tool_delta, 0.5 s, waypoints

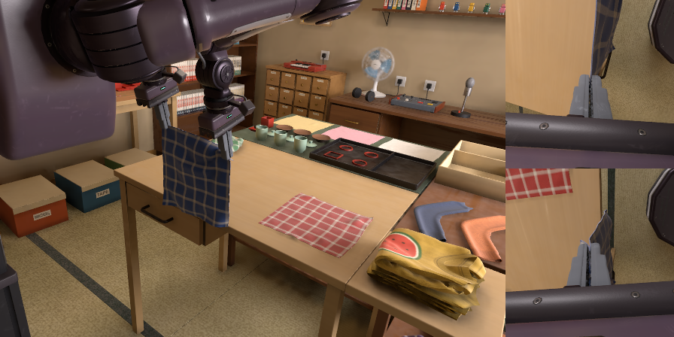R -44 326 849, 15 97 19, -58 24 -78, 3. L -225 299 981, 14 97 20, -52 24 -82, 2. Base. Camera 1332, 2 39 92, 100 -6 0

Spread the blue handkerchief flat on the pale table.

R504510547500499500497 L500510553500500503498 B500500500
